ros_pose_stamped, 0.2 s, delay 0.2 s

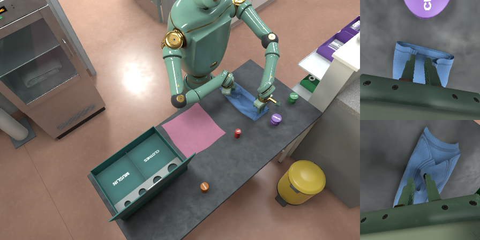R 354 -39 50, 0 32 -95, -52 81 27, 24. L 560 15 31, 4 3 -100, 0 -100 -3, 20. Base. Camera 981 -820 1398, -43 26 -86, 62 78 -8
right_pose: {position: {x: 0.3539, y: -0.0392, z: 0.0497}, orientation: {x: -0.265, y: 0.950, z: 0.156, w: 0.046}}
right_gripper: {position: 0.0238}
left_pose: {position: {x: 0.5602, y: 0.0153, z: 0.0315}, orientation: {x: -1.000, y: -0.001, z: -0.018, w: 0.017}}
left_gripper: {position: 0.0204}
base: {forward: 0.0000, left: 0.0000, turn_left: 0.000}

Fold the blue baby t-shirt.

right_pose: {position: {x: 0.3700, y: -0.0527, z: 0.0896}, orientation: {x: -0.332, y: 0.939, z: 0.088, w: 0.032}}
left_pose: {position: {x: 0.5555, y: 0.0335, z: 0.0700}, orientation: {x: -0.998, y: 0.057, z: -0.010, w: -0.006}}
base: {forward: 0.0002, left: 0.0002, turn_left: 0.000}
